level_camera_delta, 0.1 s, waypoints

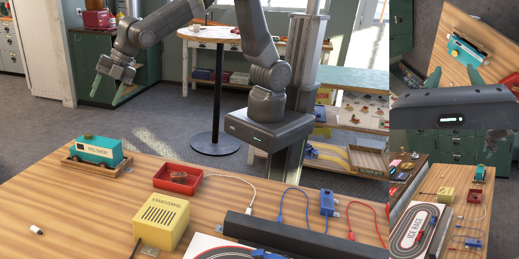R -276 323 899, -43 88 -19, 87 46 18, 60. Base. Camera 547, 1 43 90, 100 -2 0

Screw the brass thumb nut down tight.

done
